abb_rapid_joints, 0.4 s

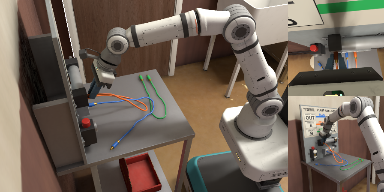R joints 7 26 78 9 49 -19, 737 -55 184, 47 6 -88, 15 -99 1, 13. Torso joints 336. Camera 696 663 840, -15 -71 -69, -98 19 1
MoveAbsJ [6.8,25.6,77.9,8.8,49.3,-19.5], vmax, fine, tool0;
g_MoveTo 13.3;
Set_torso [335.9];

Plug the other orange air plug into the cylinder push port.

MoveAbsJ [6.9,21.7,82.3,11.2,49.5,-24.7], vmax, fine, tool0;
g_MoveTo 30.3;
